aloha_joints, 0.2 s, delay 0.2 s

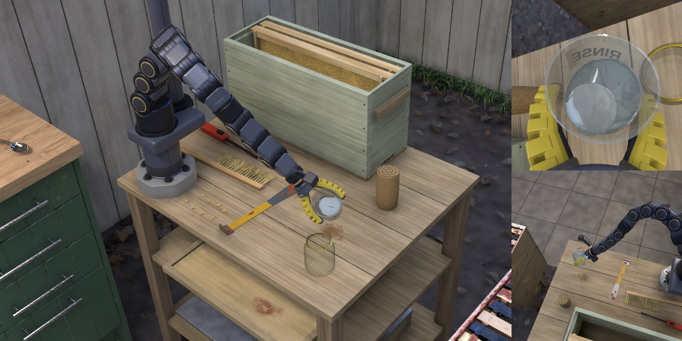R joints -13 15 23 28 163 5 8, 511 72 133, 63 30 -72, -17 -85 -50, 56. Camera 1282 -848 1178, -58 54 -61, 72 69 -8
[-0.223, 0.257, 0.397, 0.492, 2.853, 0.092, 0.133, 0.64]

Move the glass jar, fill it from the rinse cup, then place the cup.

[-0.235, 0.263, 0.414, 0.485, 2.823, 0.095, 0.428, 0.52]
